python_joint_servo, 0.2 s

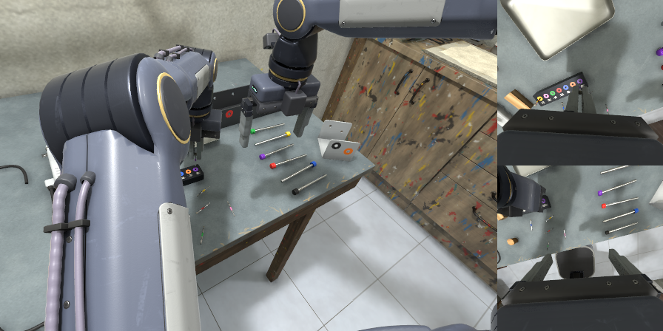R joints -19 35 1 83 -21 71 28, 505 -100 222, 0 0 -100, 0 -100 0, 110. L joints -17 71 3 45 -23 72 4, 632 17 80, 0 0 -100, -39 -92 0, 6. Torso joints 475. Camera 165 147 554, 60 -36 -72, -39 -91 14
right.servo_j([-0.331, 0.604, 0.018, 1.443, -0.360, 1.239, 0.490])
right.gripper.move(0.110)
left.servo_j([-0.297, 1.236, 0.048, 0.791, -0.396, 1.251, 0.069])
left.gripper.move(0.006)
torso.move(0.475)

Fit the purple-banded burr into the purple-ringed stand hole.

left.servo_j([-0.296, 1.243, 0.047, 0.790, -0.397, 1.245, 0.070])
left.gripper.move(0.000)
